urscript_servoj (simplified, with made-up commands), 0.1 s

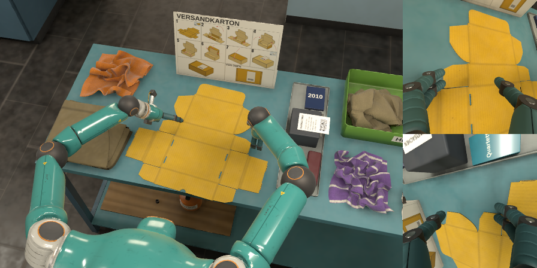R joints 91 47 -91 65 -97 57 49, 669 -230 882, 37 -3 -93, -92 11 -37, 89, tips 0 -54 146, 12 53 147, -12 53 147. L joints 74 44 -62 70 -101 51 -59, 662 125 883, 43 -38 -82, -19 -92 33, 90, tips 0 54 145, 12 -53 147, -12 -53 147. Torso joints 477. Base. Camera -241 -281 2287, 52 16 -84, 22 -97 -5
right: servoj([1.5929, 0.8171, -1.5896, 1.1297, -1.6956, 0.9866, 0.8574])
right: rq_move(75)
right: set_thumb([0.000, -0.054, 0.146])
right: set_index([0.012, 0.053, 0.147])
right: set_middle([-0.012, 0.053, 0.147])
left: servoj([1.2869, 0.7704, -1.0740, 1.2201, -1.7708, 0.8912, -1.0228])
left: rq_move(73)
left: set_thumb([0.000, 0.054, 0.145])
left: set_index([0.012, -0.053, 0.147])
left: set_middle([-0.012, -0.053, 0.147])
set_torso([0.477])
set_base([0.000, 0.000, 0.0000])

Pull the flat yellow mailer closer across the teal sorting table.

right: servoj([1.5776, 0.7968, -1.5918, 1.1059, -1.7016, 0.9725, 0.8554])
right: rq_move(73)
left: servoj([1.2749, 0.7603, -1.0766, 1.1996, -1.7713, 0.8755, -1.0395])
left: rq_move(72)
left: set_thumb([0.000, 0.054, 0.146])
